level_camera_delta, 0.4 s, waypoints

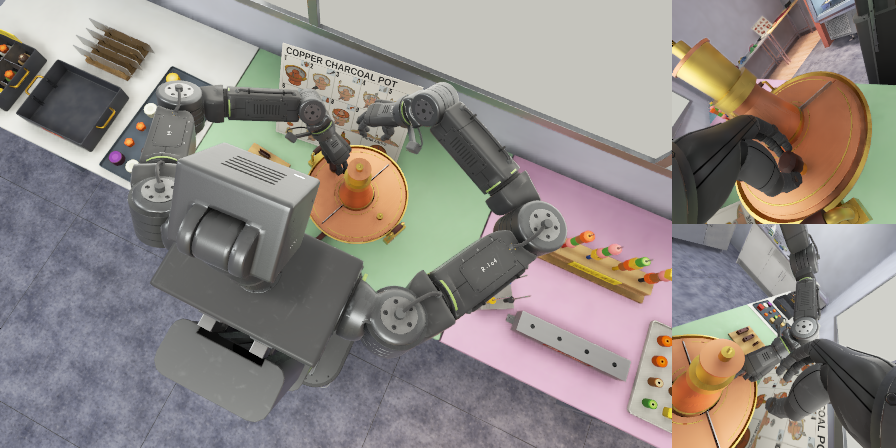R 90 851 450, -2 100 4, -93 -3 35, 30, tips 13 18 105, 20 61 105, 6 60 105, -9 34 55, -18 33 50. L -6 1037 452, 0 100 1, -70 -1 72, 28, tips 13 -19 104, 20 -59 105, 5 -61 106, -7 -34 48, -18 -35 43. Base. Camera 1228, 0 96 26, 100 0 0

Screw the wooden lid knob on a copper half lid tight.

R499500500500500500501t500499500i500500500m500500500r500500501l500500500 L498500498499392499502t499501500i500499500m500500500r499499504l500502504 B500500500
